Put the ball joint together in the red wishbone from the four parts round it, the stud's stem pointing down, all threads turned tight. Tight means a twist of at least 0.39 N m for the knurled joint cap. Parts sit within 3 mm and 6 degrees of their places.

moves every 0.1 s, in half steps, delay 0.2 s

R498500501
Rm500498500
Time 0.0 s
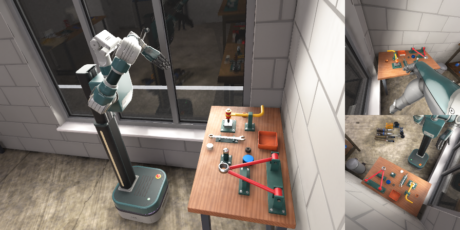C536 R459651597535588533568500427096t515488623i521606624m504606625r487607622l472604602e431598519

Ri498500500m500481499r500489501l500498501
Ri496500500m500456485r500458494l502476507
Ri495500500m502446462r502437467l506446496
Rm502461457r503451448l507440468
Ri498500500m502484470l505463455
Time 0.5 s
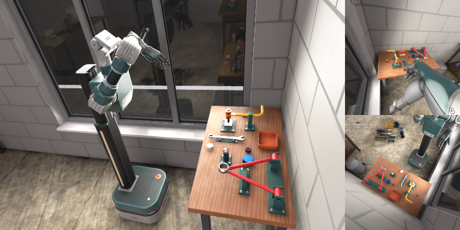C536 R459651597535588533568500427080t515488623i517606624m504560608r488560612l474575609e431598519

Rl501490466
Rm500499494
Rm500500496r500500498l500502495
R498496501r500501496l501501497
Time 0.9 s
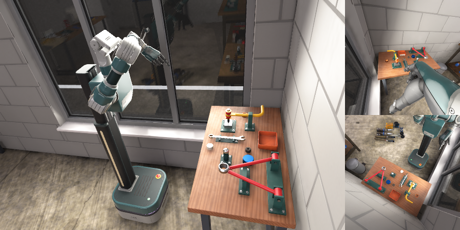C536 R459651597535588533568500427072t515488623i515605624m506544578r490539571l479538564e431598519

R498488501r500501496e500488500
R498474501r500500498l500500499e500474500
R498462499r500500499e502462501
R498454501e501456498
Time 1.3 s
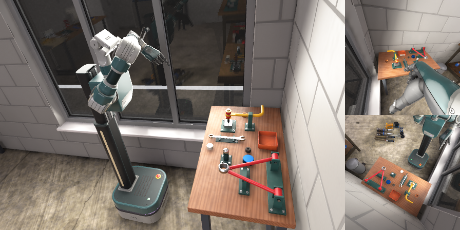C536 R459649597535588533568500427072t515488623i515606624m506544575r490540567l479539560e431598519

R498444501e499452498
R498444501e496452499
R498448499e499454498
R498454501e500456500
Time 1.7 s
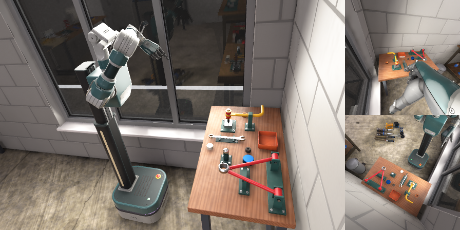C536 R459639597535588533568500427072t515488623i515606624m506544575r490540566l479539560e431589519

R499458502e502456501
R498458501e502456501
R498456501e502456501
R498454501e500456500
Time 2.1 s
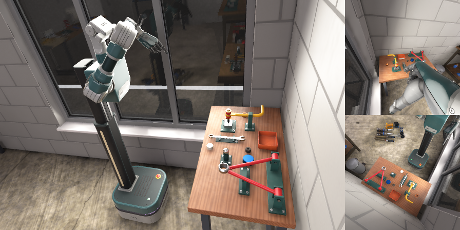C536 R459629597535588533568500427072t515488623i515606624m506544575r490540566l479539560e431578519

R498454501e500456500
R498456501e500456500
R498456501e500456500
R498456501e500456500
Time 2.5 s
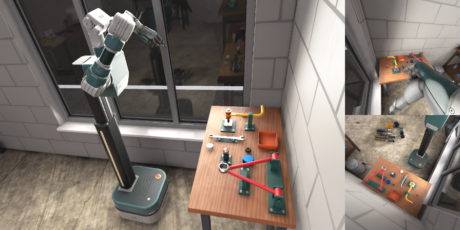C536 R459621597535588533568500427072t515488623i515606624m506544575r490540566l479539560e430571519

R498458501e502456501
R498454501e502454501
R498456501e502454501
R498464501e504456501
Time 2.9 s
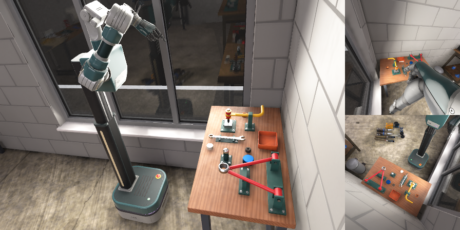C536 R459612597535588533568500427072t515488623i515606624m506544575r490540566l479539560e430562519

R498478501e504468501
R498490501
hold
hold
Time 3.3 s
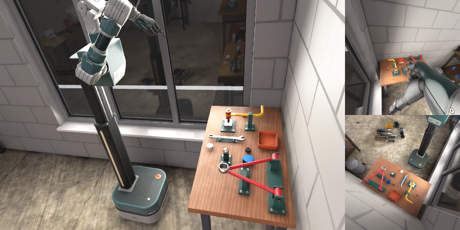C536 R459606597535588533568500427072t515488623i515606624m506544575r490540566l479539560e431554519

hold
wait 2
R498500501
R497502503503500503500
R496508507509500506500
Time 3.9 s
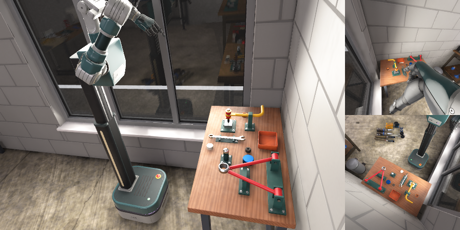C536 R459606597535588533568500427072t515488623i515606624m506544575r490540566l479539560e431553519

R495516511516500510500
R492524514523500514500e517516482
R491528518528502520500e521520477
R486530523534504526500e526528474
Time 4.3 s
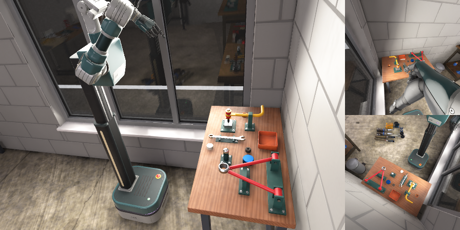C536 R458608599531587539568509427072t515488623i515606624m506544575r490540566l479539560e433555518

R482534530541504534500e534538468
R477534533547506540500e535544462
R472532536552510545500e538552458
R467528537557514550500e539560455
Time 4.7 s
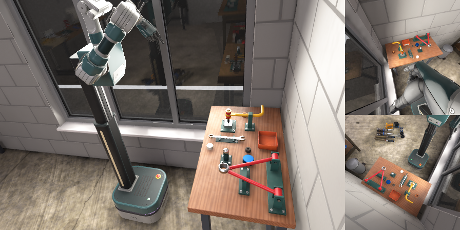C536 R455614604516579560561540432072t515488623i515606624m506544575r490540566l479539560e438560513

R464520540561518558500e540568453
R462510540563524567500e540578451
R463498538565528575500e539588448
R466488532565530582500e533596447
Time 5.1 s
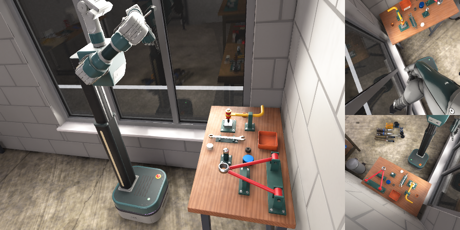C536 R448618613500552586532581451072t515488623i515606624m506544575r490540566l479539560e445571505

R474476526565532588500e527604445
R485466519565534596500e522614448
R497458510563536604500e515618450
R515454500564536610500e506620448
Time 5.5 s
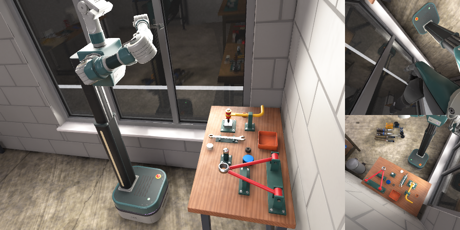C536 R443612619505504600463593498072t515488623i515606624m506544575r490540566l479539560e453594493

R533454486563536614500e496628451
R555454473564536618500e488632453
R575458458565534621500e479636463
R598466441567534621500e468636465
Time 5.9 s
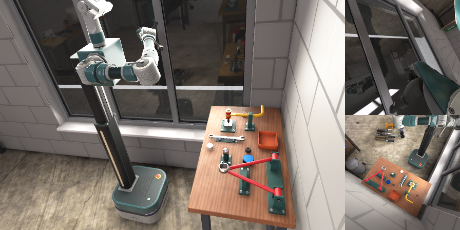C536 R451602616538479590416533543072t515488623i515606624m506544575r490540566l479539560e453617483

R620480422571536622500e459636468
R638496402576538620500e450630476
R650520381579540616500e443624481
R655546361583542609500e436616485
